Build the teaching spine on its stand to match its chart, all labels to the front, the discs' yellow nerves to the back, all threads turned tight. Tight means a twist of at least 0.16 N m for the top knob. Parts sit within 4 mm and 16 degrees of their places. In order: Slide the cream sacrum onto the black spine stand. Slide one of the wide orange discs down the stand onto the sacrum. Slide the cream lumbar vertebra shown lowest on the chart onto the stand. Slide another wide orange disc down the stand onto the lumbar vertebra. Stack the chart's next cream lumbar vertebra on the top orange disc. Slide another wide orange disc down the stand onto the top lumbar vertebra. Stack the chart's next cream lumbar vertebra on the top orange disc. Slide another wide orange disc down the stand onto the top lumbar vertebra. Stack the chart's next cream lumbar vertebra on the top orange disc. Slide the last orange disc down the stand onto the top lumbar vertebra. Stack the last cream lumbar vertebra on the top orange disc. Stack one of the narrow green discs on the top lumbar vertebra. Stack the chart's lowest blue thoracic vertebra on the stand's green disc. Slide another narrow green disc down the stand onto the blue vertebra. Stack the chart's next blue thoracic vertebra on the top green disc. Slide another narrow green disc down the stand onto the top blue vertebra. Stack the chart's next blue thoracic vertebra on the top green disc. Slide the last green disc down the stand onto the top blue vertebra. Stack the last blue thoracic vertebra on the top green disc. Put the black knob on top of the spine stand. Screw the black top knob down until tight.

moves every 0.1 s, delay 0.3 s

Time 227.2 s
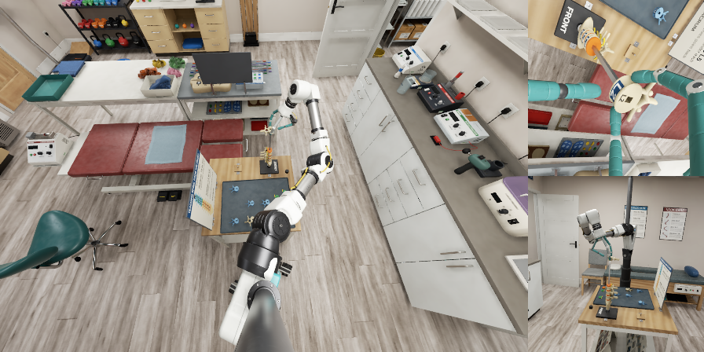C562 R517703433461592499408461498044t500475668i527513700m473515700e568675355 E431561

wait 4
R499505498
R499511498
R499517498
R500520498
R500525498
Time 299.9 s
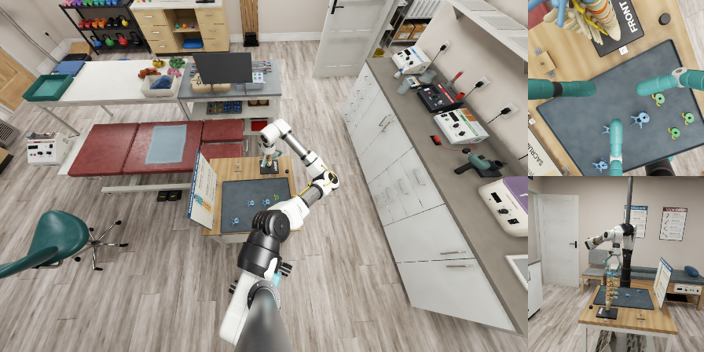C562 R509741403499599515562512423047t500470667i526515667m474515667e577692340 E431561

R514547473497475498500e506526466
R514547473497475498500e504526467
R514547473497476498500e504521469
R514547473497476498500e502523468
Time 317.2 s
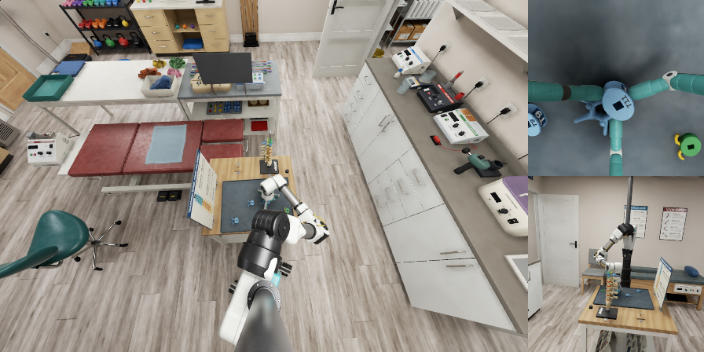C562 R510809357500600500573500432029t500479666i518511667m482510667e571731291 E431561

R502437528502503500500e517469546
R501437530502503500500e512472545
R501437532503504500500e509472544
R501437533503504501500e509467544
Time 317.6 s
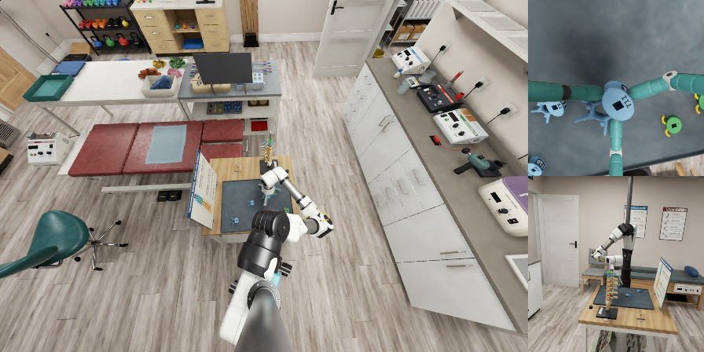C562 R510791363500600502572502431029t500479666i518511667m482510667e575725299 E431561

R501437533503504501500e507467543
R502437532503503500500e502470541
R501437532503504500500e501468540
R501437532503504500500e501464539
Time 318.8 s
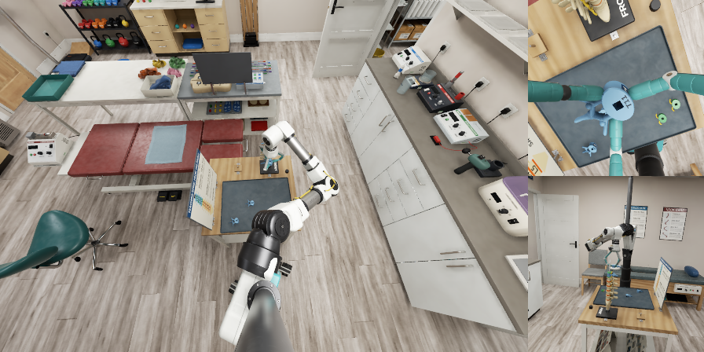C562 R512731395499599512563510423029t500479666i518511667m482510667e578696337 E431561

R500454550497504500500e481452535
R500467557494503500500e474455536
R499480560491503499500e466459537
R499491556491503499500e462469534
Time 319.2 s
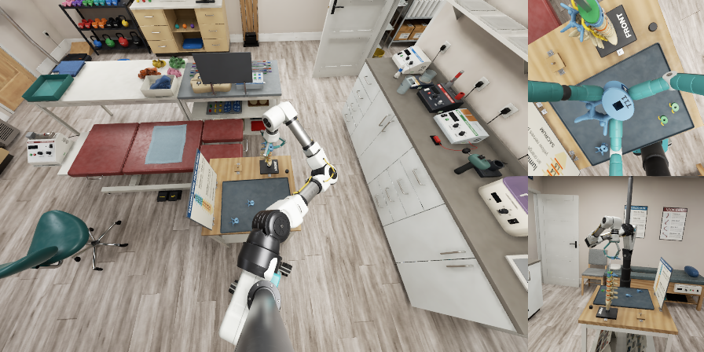C562 R513712407499599514559512420029t500479666i518511667m482510667e574683347 E431561

R499496546492502499500
R500499531495502499500
R501499516
hold
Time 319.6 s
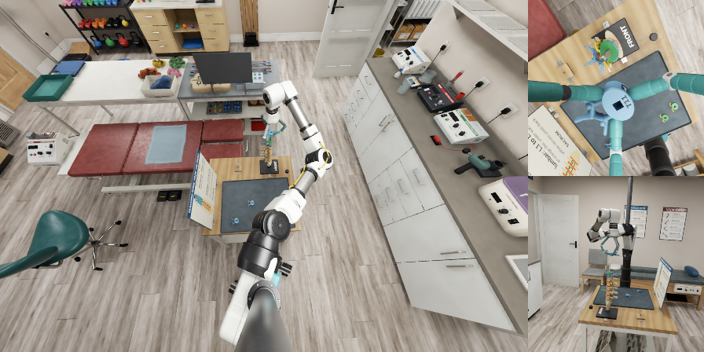C562 R513704425499600504556504418029t500479666i518511667m482510667e564670359 E431561

R501498499501500500500
R500498498
hold
R500500498
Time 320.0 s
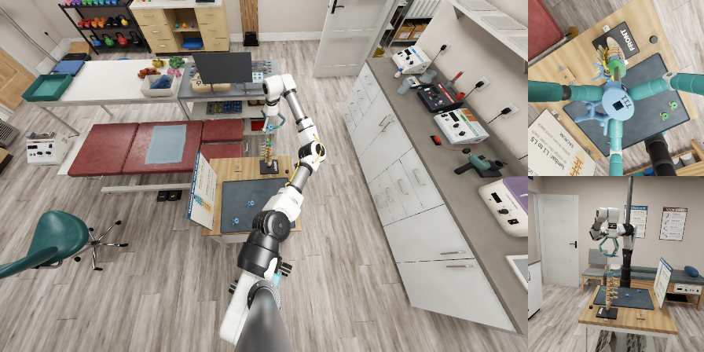C562 R513704432500600499555499417029t500479666i518511667m482510667e558666363 E431561

R500505498e497506501
R500511498500501501500e497509501
R500517499
R500520499
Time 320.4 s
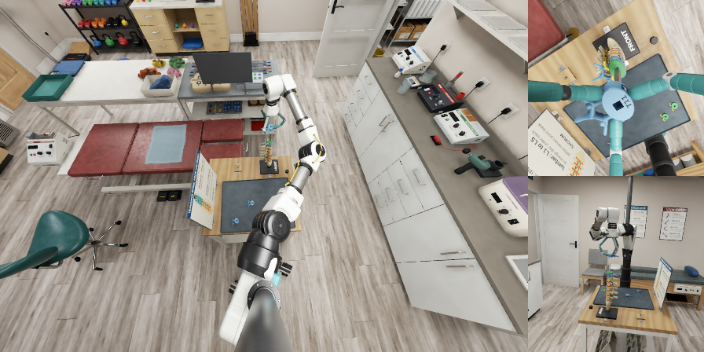C562 R513704432500600500555500417029t500479666i518511667m482510667e558666363 E431561

R500521498
R500521498
R500523498
R500527498
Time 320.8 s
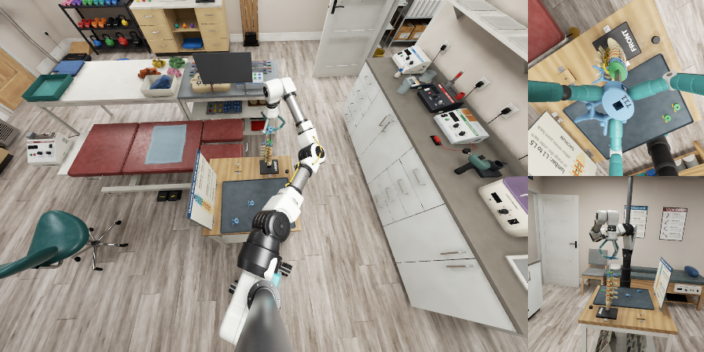C562 R513709433499600500554500416029t500479666i518511667m482510667e558670362 E431561

R500533498
R500538499
R500535499
R500528499
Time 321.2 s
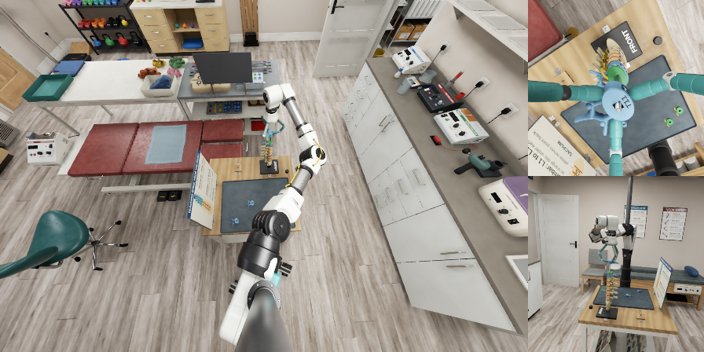C562 R513717433499600500554500416029t500479666i518511667m482510667e560672361 E431561

R500517498
hold
hold
Rt500506497i491495496m510495495
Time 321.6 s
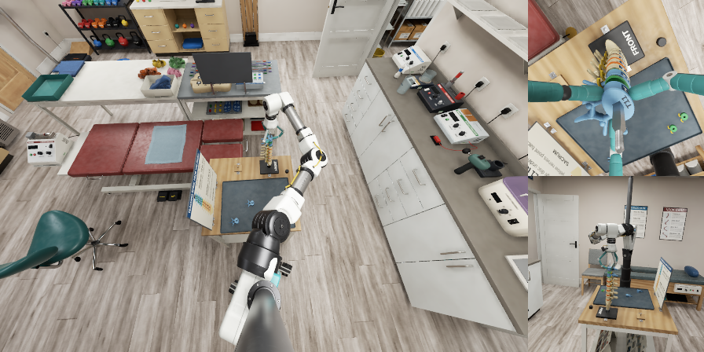C562 R513728433500600500555500416029t500479666i518511667m482510667e561675359 E431561

hold
hold
hold
hold
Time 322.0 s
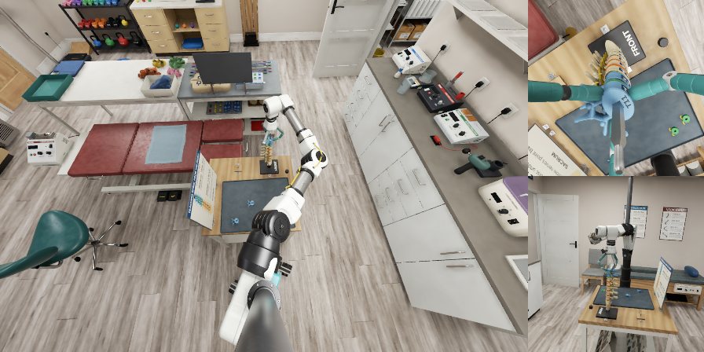C562 R513731433499600500554500416029t500479666i518511667m482510667e562676359 E431561

hold
R500498497
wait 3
R500499498t500505498i493497497m507496497
Rt500502499i497499499m503499499
Rt500499500i501500500m499500500
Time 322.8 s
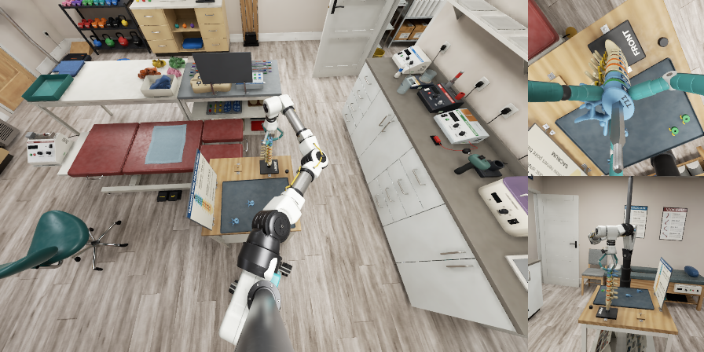C562 R513731432499600500554500416029t500479666i518511667m482510667e562676358 E431561

Rt500499500i501500500m499501500
Rt500498500i502501500m498501500
Rt500498500i502501500m498501500
Rt500494500i505503500m495503500
Rt500494500i505503500m495503500
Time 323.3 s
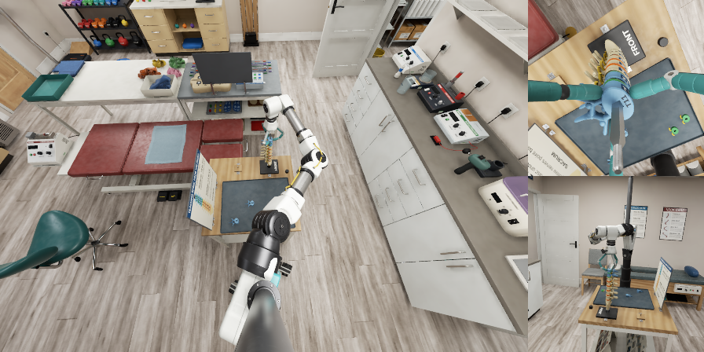C562 R513731432499600500554500416033t500477667i520511667m481511667e562676358 E431561

hold
hold
R500497498
R500490497
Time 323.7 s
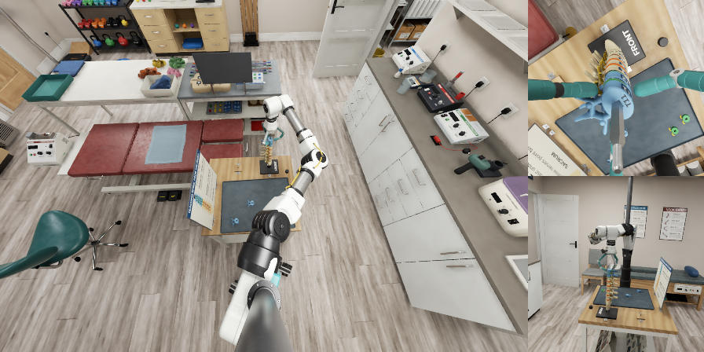C562 R513731432499600500554500416045t500471667i525514667m475514667e562676358 E431561

R499483493
R496482481
R493485467
R491494451504500500500
R489501439508500500500
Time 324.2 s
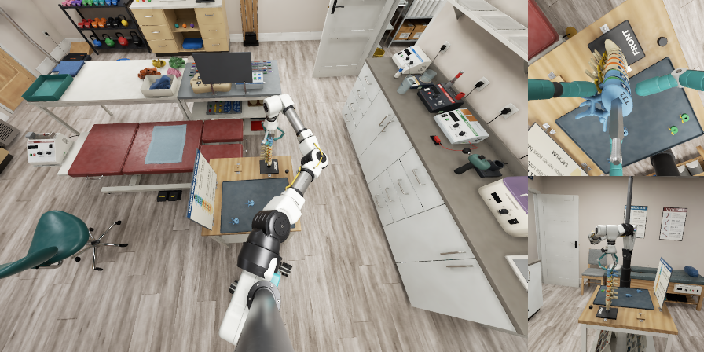C562 R513729432499600500554500416046t500470667i526515667m475515667e562676358 E431561

R491511432511498501500
R495520429512495501500e536531453
R504532434508490501500t500500501
R513541440504486500500
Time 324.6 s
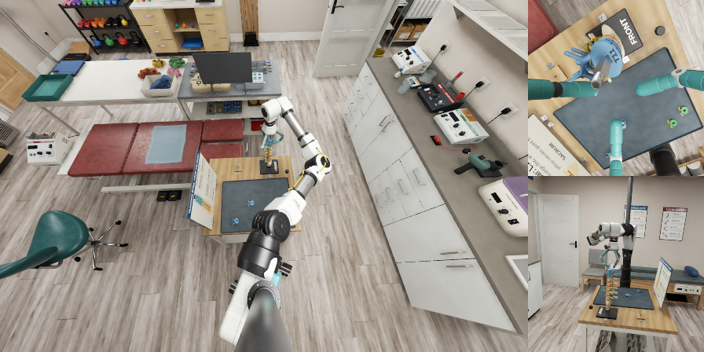C562 R510726419499600504554504416046t500470667i526515667m475515667e568681352 E431561

R521547448500482499500
R525550452498480499500e524525445
R526552454496479498500e519529444
R526552455496479498500e515528443
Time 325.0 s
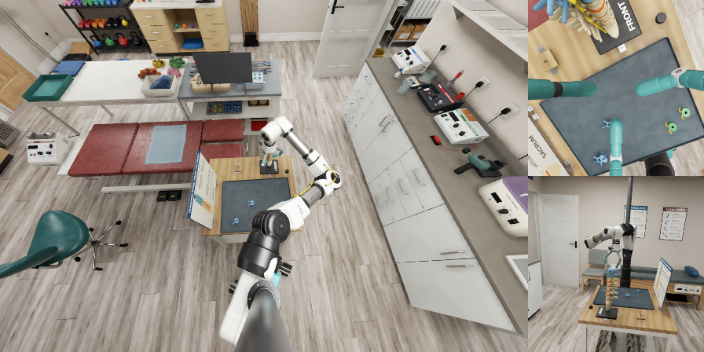C562 R511735400498599515561513422046t500470668i526515667m475515667e580690337 E431561

R526552455496479498500e510531440
R526552455497479498500e508527439
R526552454497479498500e503529437
R526552454497479498500e502523438
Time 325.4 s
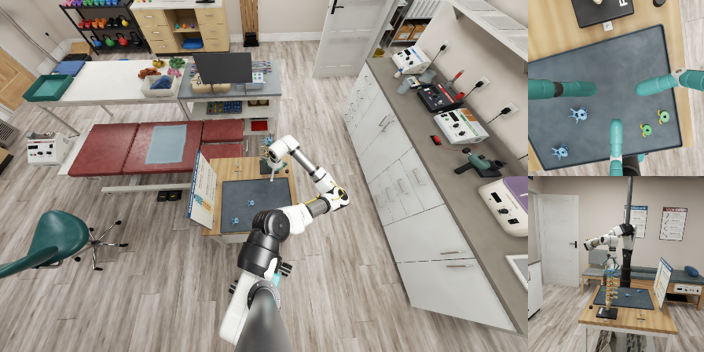C562 R519751385497599512578510438046t500470668i526515667m475515667e587699319 E431561

R526552454497479498500e496523437
R525552455497479498500e492523437
R525552455497479498500e489519439
R525552455497479498500e487516442
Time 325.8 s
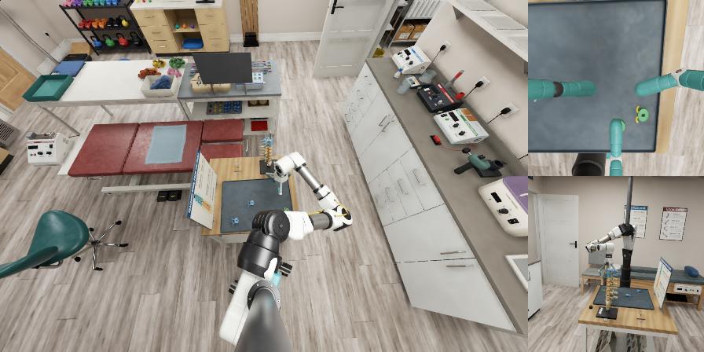C562 R528769370497600508590506457046t500470668i526515667m475515667e590707298 E431561

R524551456497479498500e488511447
R523548458497480498500e492504456
R520541464498483498500e497497468
R516531472498487498500e500494479
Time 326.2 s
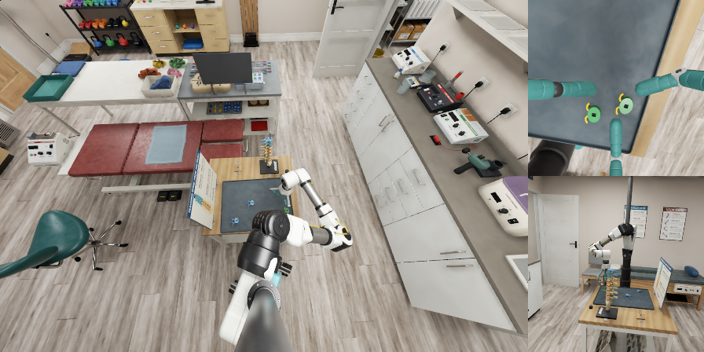C562 R536786356497600504598504480046t500470668i526515667m475515667e587714278 E431561

R510519482
R504509491
hold
hold
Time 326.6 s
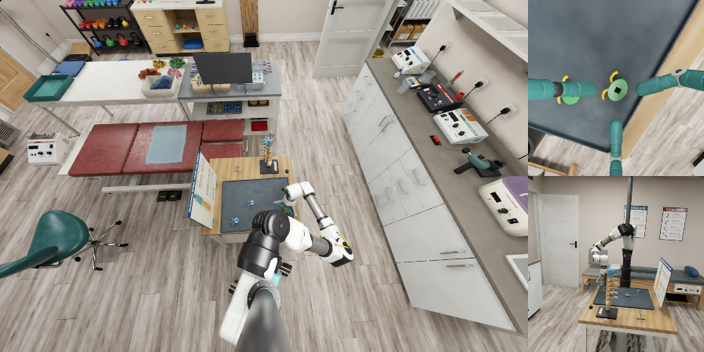C562 R544800344499600501600501499046t500470668i526515667m475515667e586714265 E431561

hold
hold
hold
R498499501
hold
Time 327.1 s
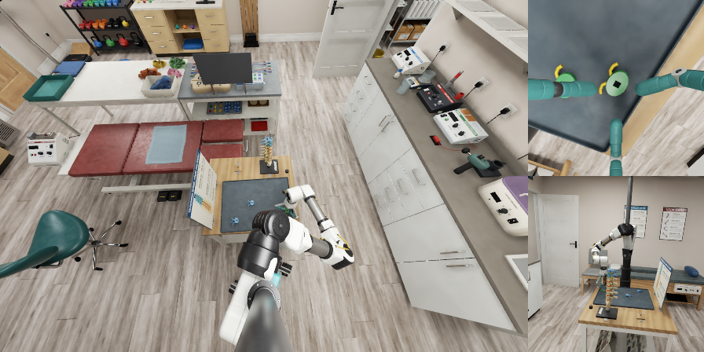C562 R545803342499600500600501502046t500470668i526515667m475515667e586713263 E431561

R498499501500499500500
hold
hold
hold
R500508500500499500500
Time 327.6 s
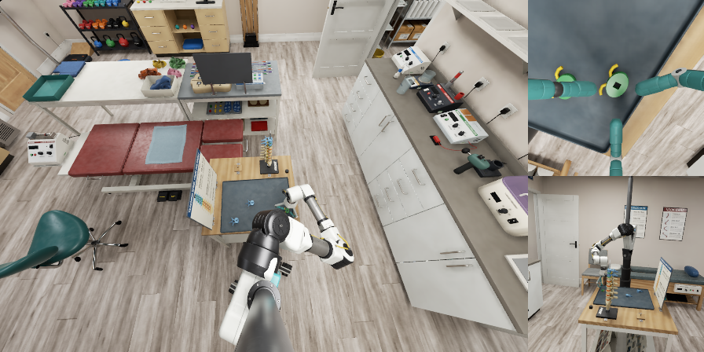C562 R545803343499600500600501503046t500470668i526515667m475515667e586714264 E431561

R501516501500498500500
R502524501
R501525501500498500500
R500524500
R499519500e494509502
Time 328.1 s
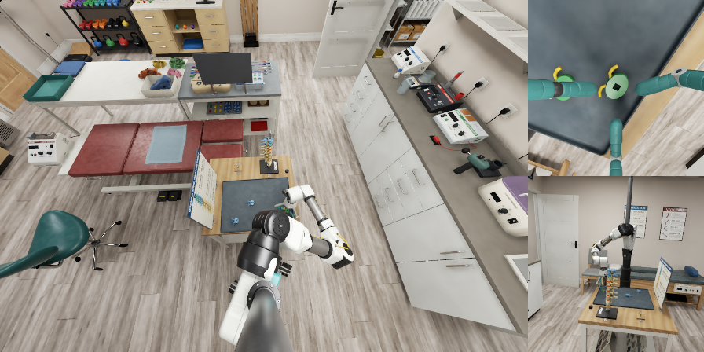C562 R545805343499600500600501504046t500470668i526515667m475515667e586714264 E431561

R499512500
hold
hold
hold
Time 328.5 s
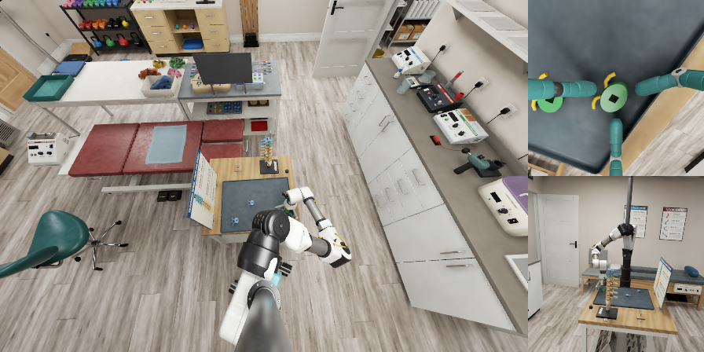C562 R546813343499600499600501506046t500470668i526515667m475515667e584716265 E431561

Rt500502500i498499500m502499500
Rt500504501i496498501m504498501
hold
R500501499500500499500t500504501i496498501m504498501
Rt500505500i496497500m504497500
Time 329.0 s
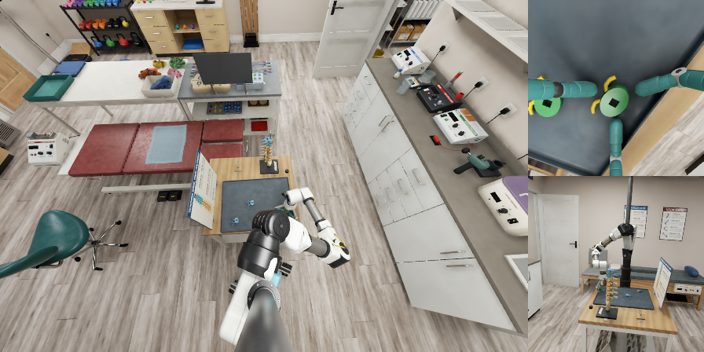C562 R546814343498600500600502506045t500471667i525515667m475515667e583717265 E431561

Ri496497500m504497500
Rt500504500i496497500m504497500
Rt500499501i499500500m501500500
Rt500502500i497499499m503499499
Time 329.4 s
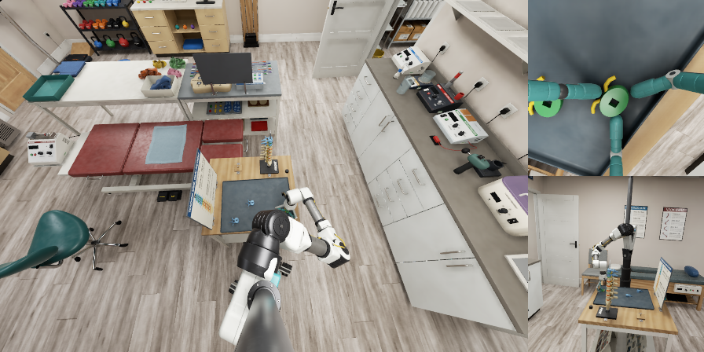C562 R546814344499600500600501506034t500477667i520512667m480512667e583717265 E431561

Rt500502499
hold
Rm502498499
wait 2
R499491499
R499480500
R498464503i498498499
R496451507501500500500e504495503
R492443516e500503508
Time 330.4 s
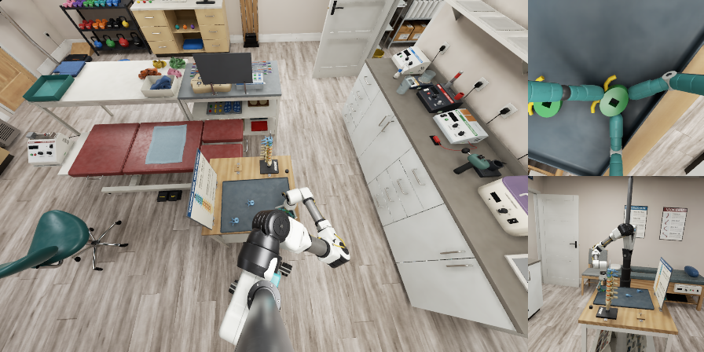C562 R546814343499600500600501506029t500479666i518511667m482510667e584717265 E431561

R489440524502500500500e499505519
R487440532502500500500e504502534
R485441537503500500500e507498544
R484442538e507497550
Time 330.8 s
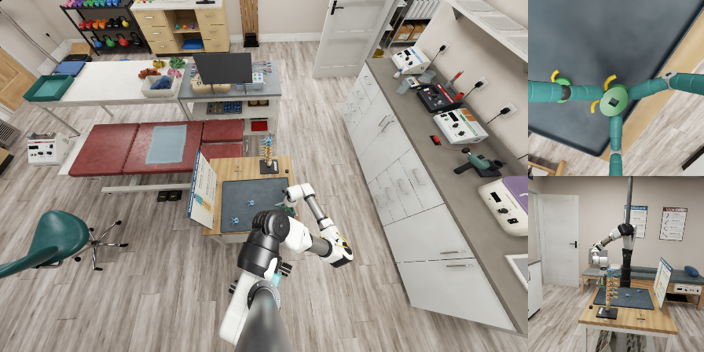C562 R545801345499600501600501506029t500479667i518510667m482510667e585715265 E431561

R484443538503500500500e506495553
R484443539503500500500e506491556
R484443539503500500500e507484558
R483442539503500500500e504482560
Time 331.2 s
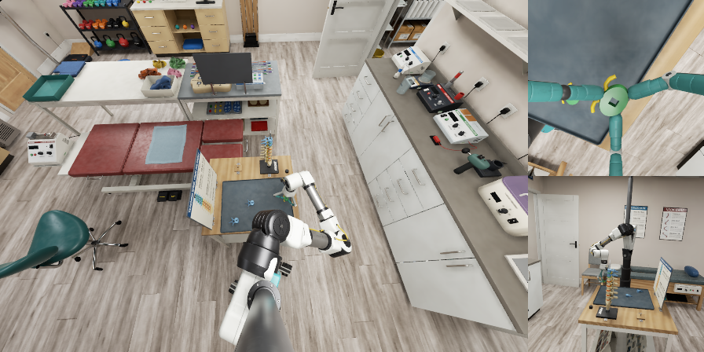C562 R541782357499600503600501506029t500479667i518510667m482510667e587715276 E431561

R483442538503500500500e501481559
R483442538503500500500e496483559
R483442538503500500500e493483559
R484442539503500500500e490481558
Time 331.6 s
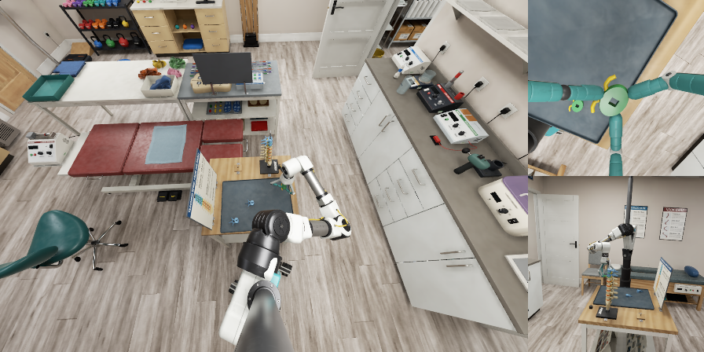C562 R536764369499600507600501506029t500479667i518510667m482510667e589711294 E431561

R483443539503500500500e488478558
R483442539503500500500e487476556
R483443538503500500500e485474554
R484442538503499500500e484470552
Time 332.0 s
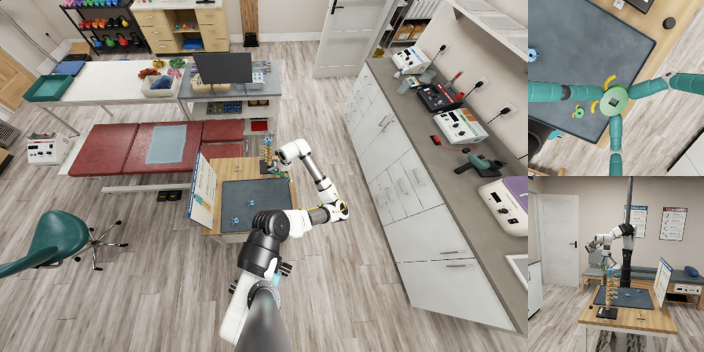C562 R531745382498600510600501506029t500479667i518510667m482510667e587705312 E431561

R484443538503500499500e486463549
R483444541e486455548
R482447544e483453547
R481455550499500500500e475454548
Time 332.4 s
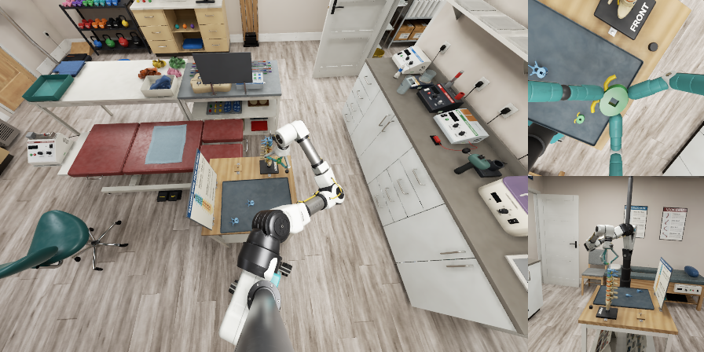C562 R526727395498599513600501506029t500479667i518510667m482510667e583697329 E431561

R481465556496499500500e468456548
R482477559493499500500e460460548
R483488559491500499500e456463545
R486495550491500499500e457471538
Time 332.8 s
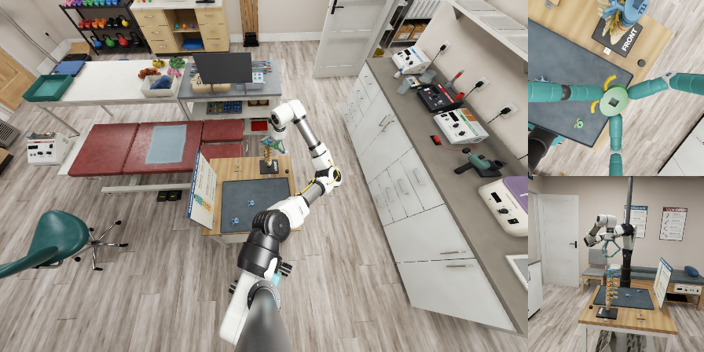C562 R521710409499599514600501506029t500479667i518510667m482510667e577682345 E431561

R489498538493500499500e463479529
R494499522e475489518
hold
hold
